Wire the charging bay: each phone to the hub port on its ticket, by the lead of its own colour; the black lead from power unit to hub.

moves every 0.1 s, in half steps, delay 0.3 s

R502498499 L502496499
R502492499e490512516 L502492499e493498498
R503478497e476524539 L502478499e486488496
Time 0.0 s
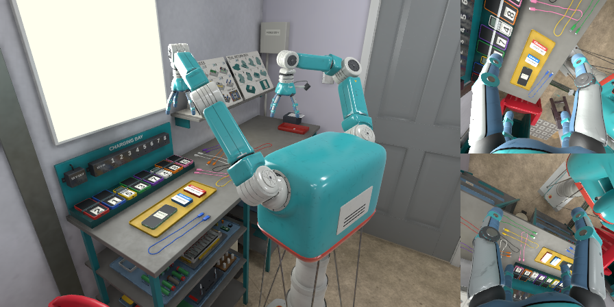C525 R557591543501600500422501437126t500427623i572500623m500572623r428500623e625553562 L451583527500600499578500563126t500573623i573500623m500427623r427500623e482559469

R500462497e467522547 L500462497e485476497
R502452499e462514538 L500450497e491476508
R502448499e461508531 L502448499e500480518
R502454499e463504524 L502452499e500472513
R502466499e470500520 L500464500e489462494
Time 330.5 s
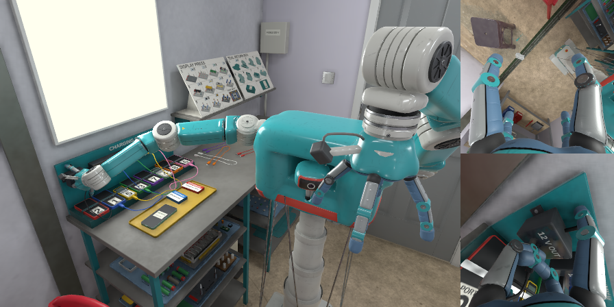C525 R342649499429540558553475581000t500507604i576500622m500478582r425500622e437602503 L550567332500600500417500556126t500573623i573500623m500427623r427500623e600545374

hold
R500496506499502498500
hold
hold
hold
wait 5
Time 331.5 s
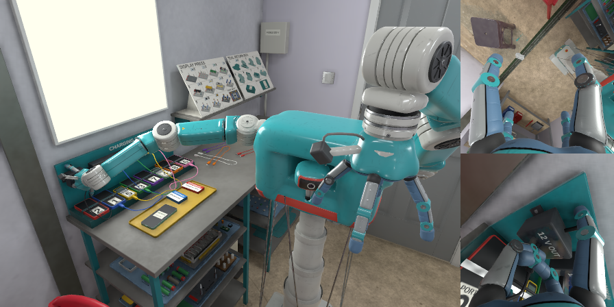C525 R342649499430540559553475581000t500507604i575500622m500478582r425500622e437602503 L550567332500600500417500556126t500573623i573500623m500427623r427500623e600545374

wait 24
R501494504
R503492503
R504492502
hold
hold
hold
hold
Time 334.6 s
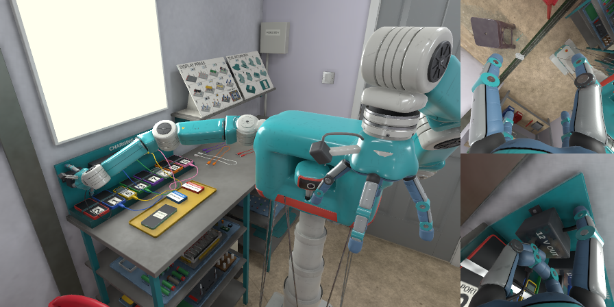C525 R342648499430541559553475581000t500507604i575500622m500478582r425500622e437601504 L550567332500600500417500556126t500573623i573500623m500427623r427500623e600545374

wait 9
Rt500512486i502500499m500503519r498500499
Rt500499497i510500494m500515524r490500494
Rt500483506i515500491m500532529r488500494
Rt500478507i515500491m500535528r482500488
Ri511500492r488500491
Ri508500494m500523513r494500495
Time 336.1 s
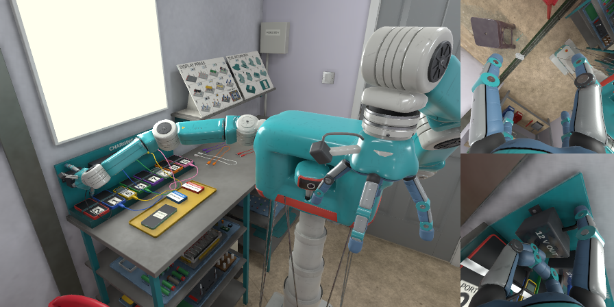C525 R342648499430541559553475581000t500506604i577500621m500478582r422500621e437601504 L550567332500600500417500556126t500573623i573500623m500427623r427500623e600545374

Rt500497500m500512505r495500496
Rr492500493
Ri501500499r494500494
Rr495500495
Rr496500496
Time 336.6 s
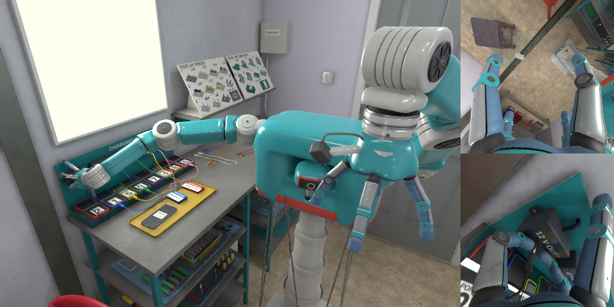C525 R342648499430541559553475581016t500484611i595500609m500514610r408500612e437601504 L550567332500600500417500556126t500573623i573500623m500427623r427500623e600545374

Rr496500495
Rr497500496
Rr499500498
Rr499500498
Rr499500498
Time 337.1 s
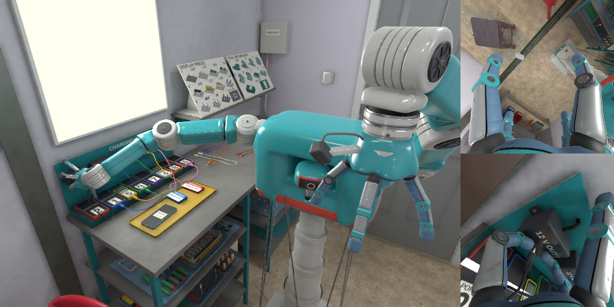C525 R342648499430541559553475581019t500484611i596500608m500516611r402500607e437601504 L550567332500600500417500556126t500573623i573500623m500427623r427500623e600545374

Rr499500497
Rr498500496
Rr498500495
Rr497500495
Rr496500494
R503498503501496502500r495500493
R505502503501488502500r494500492
R510504502503480503500r497500495
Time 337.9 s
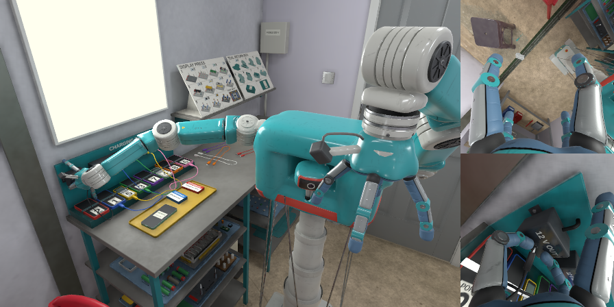C525 R342648499430541559553475581019t500484611i596500608m500516611r404500609e437601504 L550567332500600500417500556126t500573623i573500623m500427623r427500623e600545374

R513506502504474505500r501500500
R513508502504472505500
R513508502504470505500r501500501
R511506501503472503500
R511504501501476504500r498500498
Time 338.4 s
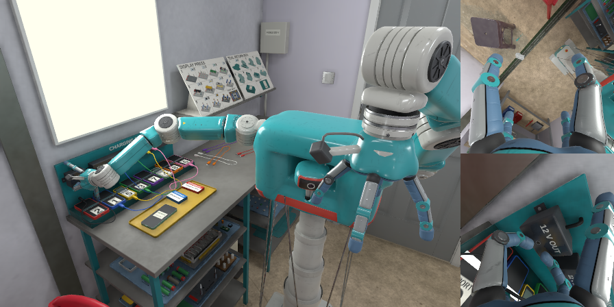C525 R344650498420538547540474588019t500484611i596500608m500516611r404500609e437598512 L550567332500600500417500556126t500573623i573500623m500427623r427500623e600545374

R507502502500484503500r497500497
R504500502
hold
Rr498500498
hold
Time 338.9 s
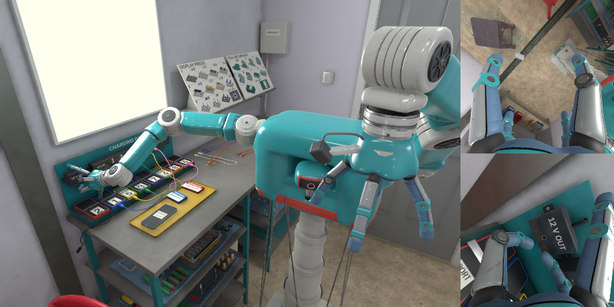C525 R346652498411534530522474594019t500484611i596500608m500516611r406500610e439594522 L550567332500600500417500556126t500573623i573500623m500427623r427500623e600546374

hold
hold
hold
hold
Rr498500498
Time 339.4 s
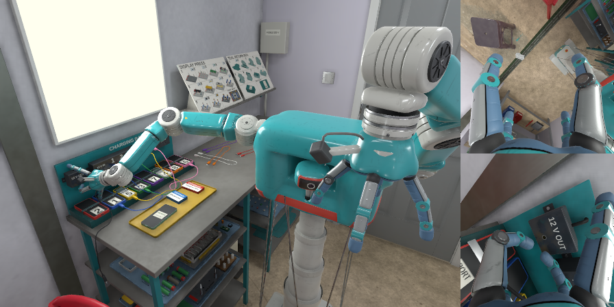C525 R346652498411535530522474594019t500484611i596500608m500516611r406500611e439594523 L550567332500600500417500556126t500573623i573500623m500427623r427500623e600545374

hold
hold
Rr498500498
hold
hold
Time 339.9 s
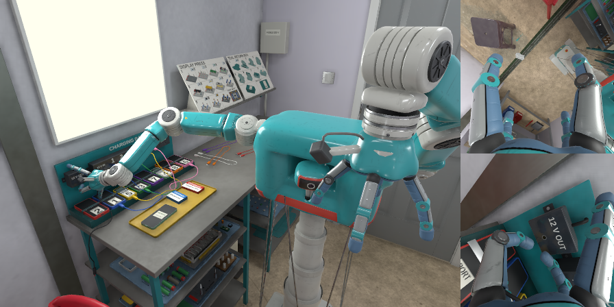C525 R346652498411535530522474594019t500484611i596500608m500516611r407500612e439594523 L550567332500600500417500556126t500573623i573500623m500427623r427500623e600545374

Rr498500498
Rr496500496
hold
hold
hold
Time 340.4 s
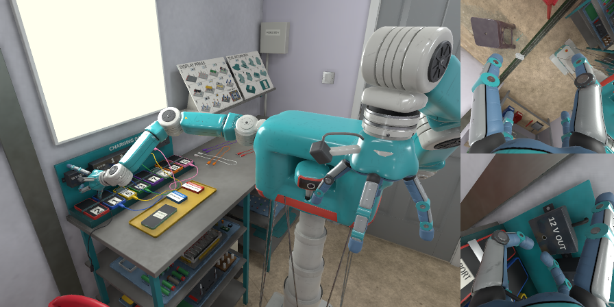C525 R346652498411535530522474594019t500484611i596500608m500516611r408500613e439594523 L550567332500600500417500556126t500573623i573500623m500427623r427500623e600545374

hold
hold
hold
hold
hold
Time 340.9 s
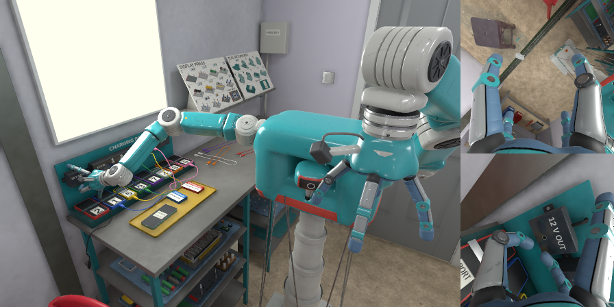C525 R346652498411535530522474594019t500484611i596500608m500516611r408500612e439594523 L550567332500600500417500556126t500573623i573500623m500427623r427500623e600545374

hold
hold
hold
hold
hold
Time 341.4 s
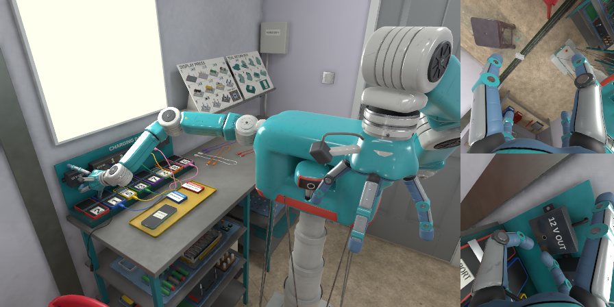C525 R346652498411535530522474594019t500484611i596500608m500516611r408500612e439594523 L550567332500600500417500556126t500573623i573500623m500427623r427500623e600545374

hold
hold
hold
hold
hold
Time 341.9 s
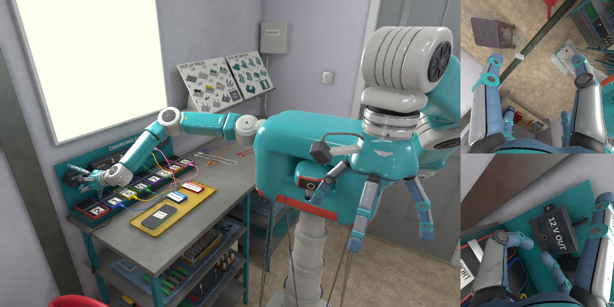C525 R346652498411535530522474594019t500484611i596500608m500516611r408500612e439594523 L550567332500600500417500556126t500573623i573500623m500427623r427500623e600545374

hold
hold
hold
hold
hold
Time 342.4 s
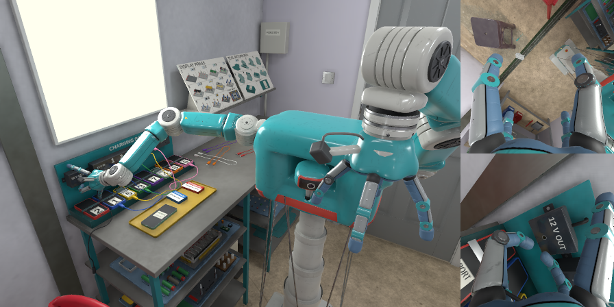C525 R346652498411535530522474594019t500484611i596500608m500516611r408500612e439594523 L550567332500600500417500556126t500573623i573500623m500427623r427500623e600545374

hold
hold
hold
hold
R499494493497504500500
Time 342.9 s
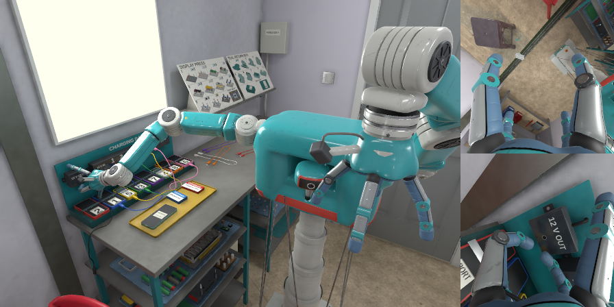C525 R346652498411535530522474594019t500484611i596500608m500516611r408500612e439594523 L550567332500600500417500556126t500573623i573500623m500427623r427500623e600545374

R498488483494510500500
R499482472490516498500
R504478462485520495500
R515478456480524489500r495500495
R526482451475526480500r494500495
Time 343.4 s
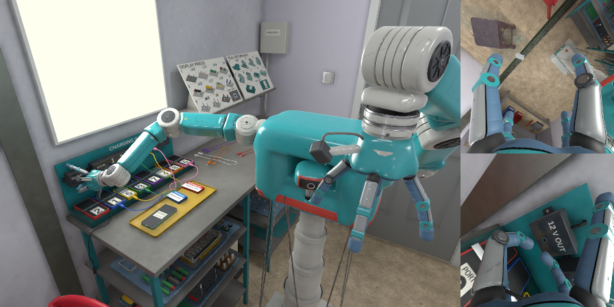C525 R346650496413536534527476593019t500484611i596500608m500516611r408500612e439595521 L550567332500600500417500556126t500573623i573500623m500427623r427500623e600545374

R545488445466526466500r494500494
R560496438458526457500r495500495
R570504434453524451500r493500493
R573512447456520448500r495500495
R571524460457514447500r496500496
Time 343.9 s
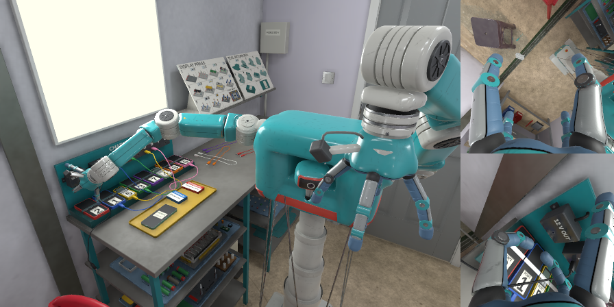C525 R354647485432561541544490589019t500484611i596500608m500516611r408500612e438593513 L550567333500600500417500556126t500573623i573500623m500427623r427500623e600545374

R569536467460508450500
R566546467463504450500r497500497
R565552468467502449500
R560552472470502452500
R553548476471500457500
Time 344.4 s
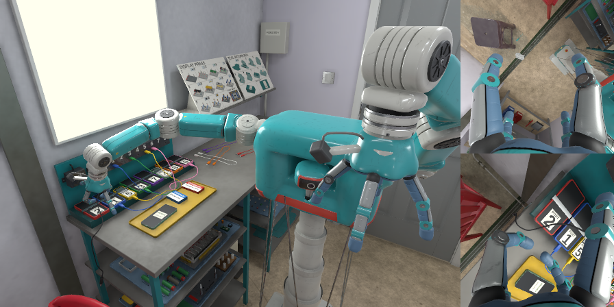C525 R374655470476596516554500584019t500484611i596500608m500516611r405500610e438592512 L550567332500600500417500556126t500573623i573500623m500427623r427500623e600545374

R542536482476500466500
R531524487483500477500
R516510494
R507502499497500497500
hold
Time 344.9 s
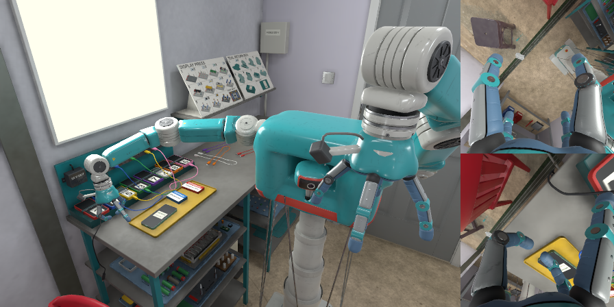C525 R389668463514599491555500584019t500484611i596500608m500516611r405500610e437601511 L550567332500600500417500556126t500573623i573500623m500427623r427500623e600545374

hold
hold
hold
hold
hold
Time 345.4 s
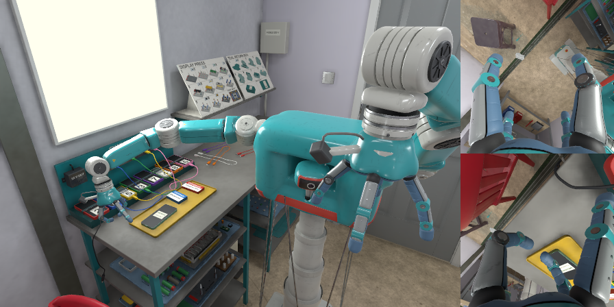C525 R390669462517598489555500584019t500484611i596500608m500516611r405500610e437602511 L550567332500600500417500556126t500573623i573500623m500427623r427500623e600545374

hold
hold
hold
hold
hold
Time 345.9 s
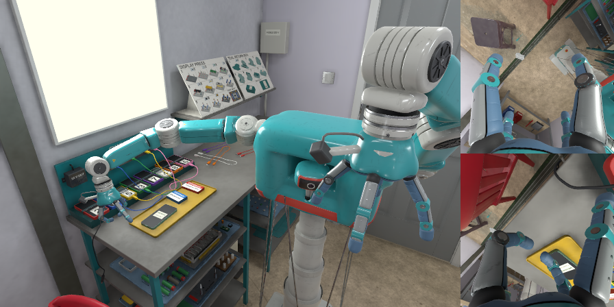C525 R390669462517598489555500584019t500484611i596500608m500516611r405500610e437602511 L550567332500600500417500556126t500573623i573500623m500427623r427500623e600545374

hold
Re498490494
Le500500500
Re498482494
hold
Re499480490 Le502498499
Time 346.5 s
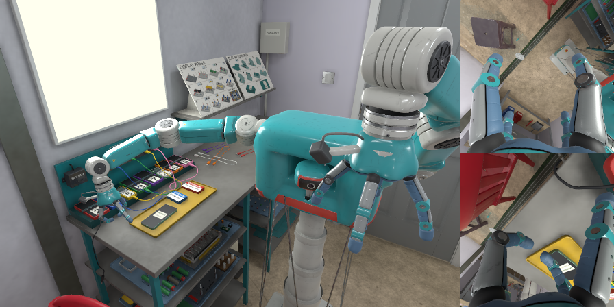C525 R390669462517598489555500584019t500484611i596500608m500516611r405500610e437601511 L550567332500600500417500556126t500573623i573500623m500427623r427500623e600545374

R501498502e498480489 Le500500500
Re498478489
hold
hold
hold
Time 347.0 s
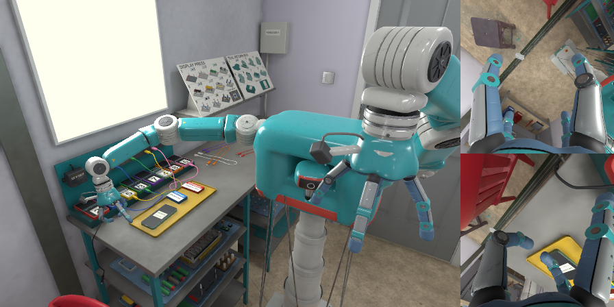C525 R390670462517598489555500584019t500484611i596500608m500516611r405500610e437597509 L550567332500600500417500556126t500573623i573500623m500427623r427500623e600545374

hold
R501496507501488502500t500497500m500503500
R500494513503474503500m500504500
R499492520501460504500
R498492525502446506500
R499492530501438507500
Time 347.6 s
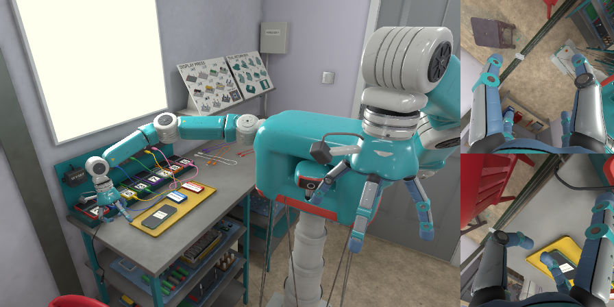C525 R390669463517598490552500586020t500483611i596500608m500516611r405500610e437596509 L550567332500600500417500556126t500573623i573500623m500427623r427500623e600545374

R499490530501432507500
R499490533499430508500
R499488533499428508500
R499490533497428508500
R499490533497428508500e506482532
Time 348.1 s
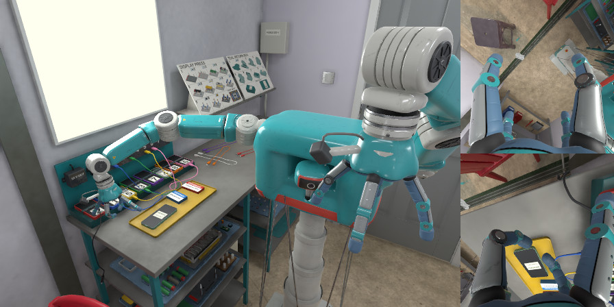C525 R389668469514599500503500600026t500481611i596500608m500520611r405500610e437594511 L550567332500600500417500556126t500573623i573500623m500427623r427500623e600545374

R497490534495428507500e509478532
R499490533495430507500
R499490530494434505500
R498492528493440504500
R498492523494456502500
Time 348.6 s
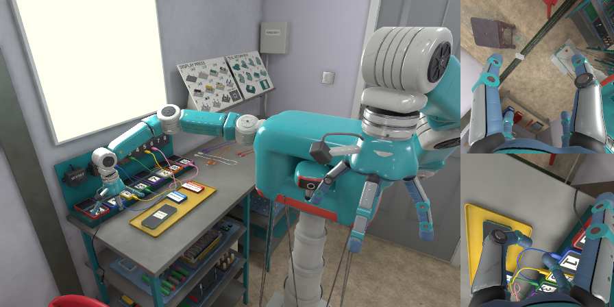C525 R389666478505600504439500579026t500481611i596500608m500520611r405500610e439590520 L550568332500600500417500556126t500573623i573500623m500427623r427500623e599546374

R500494516497470503500
R501496507498484501500
R501498502500494500500
hold
hold
